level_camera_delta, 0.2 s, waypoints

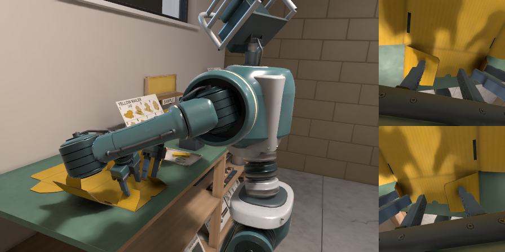R -135 468 1070, -16 93 -33, 39 36 85, 62. L -182 467 969, 16 93 33, 38 -37 85, 62. Base. Camera 526, 1 24 97, 100 -5 0

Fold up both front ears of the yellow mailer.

R500525500500500500500 L500525500500500500500 B500500500
